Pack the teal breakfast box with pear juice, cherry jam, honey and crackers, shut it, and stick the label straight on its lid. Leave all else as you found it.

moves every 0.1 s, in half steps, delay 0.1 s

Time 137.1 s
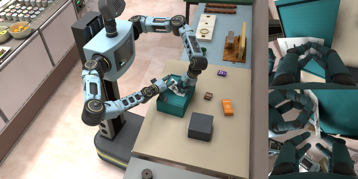C544 R526746517563527573439576524017t519485631i519519631m481514631r481486631e435706432 L544758509469594515584535459000t519501630i519491632m481492631r481503629e545695575

Ri500496499
R493496505i500496499
Ri500496499
R495496504
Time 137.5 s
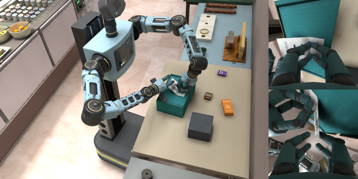C544 R525746517563527573439576524015t519485631i519517631m481514631r481486631e435706432 L544758509469594515584535459000t519501630i519491632m481492631r481503629e545695575

R495494504i500497499
hold
R494496507
hold
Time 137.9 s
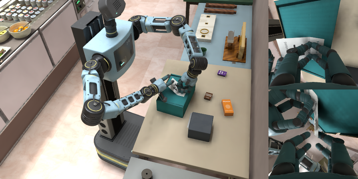C544 R525746517563527573439576524013t519485631i519515631m481514631r481486631e434705432 L544758509469594515584535459000t519502630i519491632m481492631r481503629e545695575

hold
Ri500498500
R497498503
hold
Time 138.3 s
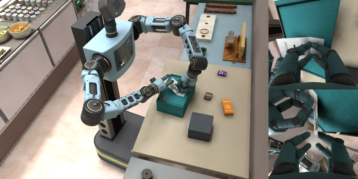C544 R525746517563527573439576524013t519485631i519514631m481514631r481486631e434705432 L544758509469594515584534459000t519502630i519491632m481492631r481503629e545695575

R499498503
R494498502503498501500i500501500 L497496503498500494500
R483496500504494499500 L493480503492500486500
R467492492507490497500 L480474508489500477500
